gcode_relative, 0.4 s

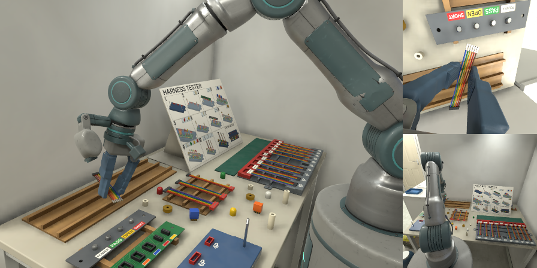R 639 217 74, 14 19 -97, 48 85 23, 20. Base. Camera 165 756 466, 38 -87 -31, -90 -42 8

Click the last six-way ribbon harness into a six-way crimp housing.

G91 G1 X-49.4 Y-97.5 Z4.7 A-0.8 B-1.6 C-23.2 S10.8
